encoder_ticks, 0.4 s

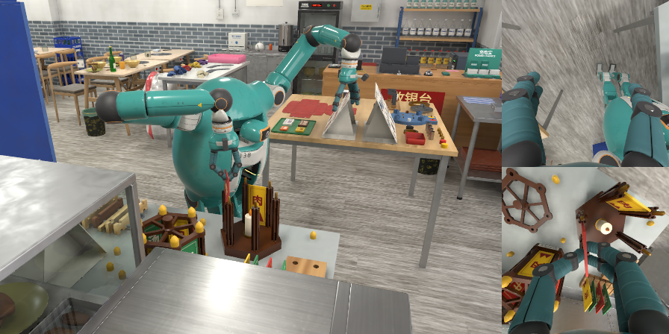R joints 87 101 -60 132 112 -87 -2, 323 -300 256, 3 6 -100, 57 82 6, 0, tips 0 -7 144, 12 7 146, -12 7 146. L joints 5 136 21 109 -43 86 -60, 340 328 370, 0 0 -100, 0 -100 0, 126, tips 0 75 145, 12 -74 147, -12 -74 147. Torso joints 474. Base. Camera 1148 -1044 756, -64 66 -39, 72 70 0
3042,3193,1369,3546,3320,1058,2031,0,0,-7,144,12,7,146,-12,7,146,2110,3599,2287,3285,1560,3023,1361,126,0,75,145,12,-74,147,-12,-74,147,474,0,0,2048

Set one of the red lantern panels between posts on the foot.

2972,3185,1335,3577,3240,1133,2041,0,0,22,125,12,-17,132,-12,-18,132,2110,3599,2287,3285,1561,3023,1361,126,0,75,145,12,-74,147,-12,-74,147,474,0,0,2048
